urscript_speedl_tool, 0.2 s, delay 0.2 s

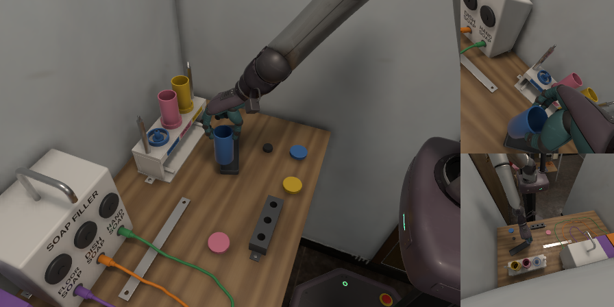R -17 570 599, 2 100 -1, -98 2 22, 43, tips 15 16 124, 24 75 125, 6 75 125, -10 42 57, -22 41 52. Base. Camera 735, 0 73 68, 100 0 0

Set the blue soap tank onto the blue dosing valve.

speedl(in_tool([-0.008, 0.220, -0.111, -0.02, 0.00, 0.00]), a=5)
rq_move(178)
set_thumb([0.000, 0.000, 0.000])
set_index([0.000, 0.000, 0.000])
set_middle([0.000, 0.000, 0.000])
set_ring([0.000, 0.000, 0.000])
set_little([0.000, 0.000, 0.000])
set_base([0.000, 0.000, 0.00])
